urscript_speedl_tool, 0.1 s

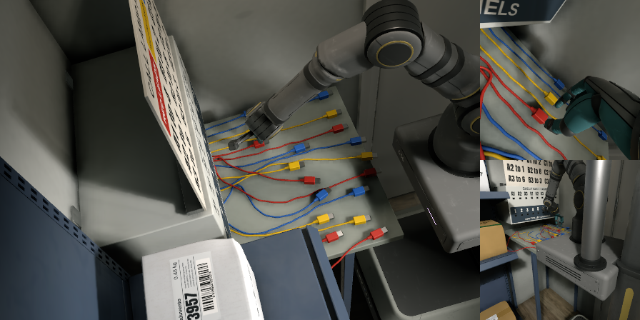R -121 992 694, 1 100 0, -24 0 97, 14, tips 13 21 104, 13 58 106, 5 37 62. Base. Camera 1883, -14 84 53, 99 17 0

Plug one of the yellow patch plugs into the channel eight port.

speedl(in_tool([0.000, 0.000, 0.000, 0.00, 0.00, 0.00]), a=5)
rq_move(210)
set_thumb([0.000, 0.000, 0.000])
set_index([0.000, 0.000, 0.000])
set_middle([0.000, 0.000, 0.000])
set_base([0.000, 0.000, 0.00])
